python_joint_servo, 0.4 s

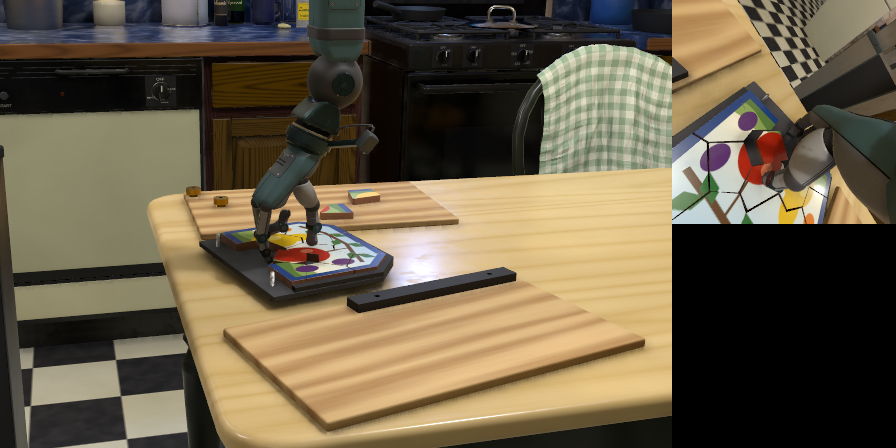R joints -19 82 98 24 168, 359 95 786, 15 19 -97, -85 -47 -22, 34, tips 15 13 124, 15 80 126, 6 44 74. Torso joints 877. Base. Camera 409 -1138 1198, 1 96 -29, 100 0 2
arm.servo_j([-0.333, 1.432, 1.713, 0.424, 2.931])
arm.gripper.move(0.034)
arm.move_thumb(0.015, 0.013, 0.124)
arm.move_index(0.015, 0.080, 0.126)
arm.move_middle(0.006, 0.044, 0.074)
torso.move(0.877)
base.move(0.000, 0.000, 0.000)

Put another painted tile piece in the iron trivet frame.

arm.servo_j([-0.310, 1.436, 1.680, 0.451, 2.934])
